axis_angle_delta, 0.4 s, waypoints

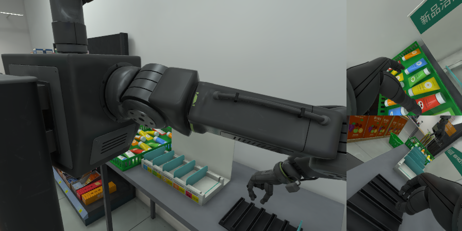R 385 -393 102, 2 2 -100, 21 98 3, 15, tips 13 25 105, 20 53 106, 5 53 105, -9 34 55, -18 33 50. L 548 224 213, -2 2 -100, -100 0 2, 81, tips 13 11 103, 20 -89 104, 5 -89 105, -9 -33 56, -18 -32 50. Base. Camera -206 -424 535, 82 50 -28, 53 -85 1

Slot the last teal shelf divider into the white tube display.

right position: -2.8 -10.2 -0.6; rotation: -0.69 0.72 -0.03 1.5; thumb: 0.0 0.0 0.0; index: 0.0 0.0 0.0; middle: 0.0 0.0 0.0; ring: 0.0 0.0 0.0; little: 0.0 0.0 0.0
left position: 0.0 0.1 0.0; rotation: 0.91 0.40 0.09 0.3; thumb: 0.0 0.0 0.0; index: 0.0 0.0 0.0; middle: 0.0 0.0 0.0; ring: 0.0 0.0 0.0; little: 0.0 0.0 0.0
base: 0.0 0.0 0.0
